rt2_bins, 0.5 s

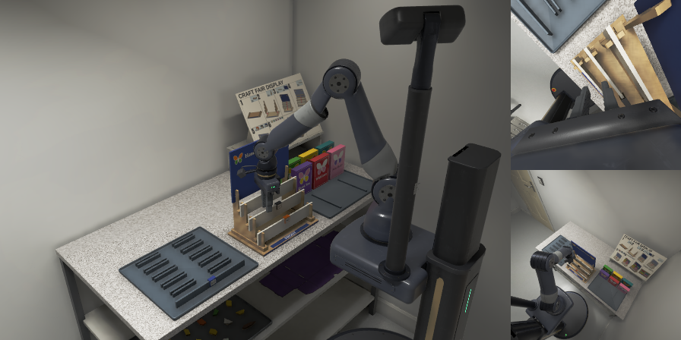R 422 178 955, 0 0 -100, 93 -37 0, 24. Base. Camera -543 1163 1821, 64 -62 -46, -70 -71 -2

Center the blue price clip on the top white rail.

0 111 200 115 128 128 55 167 128 128 128
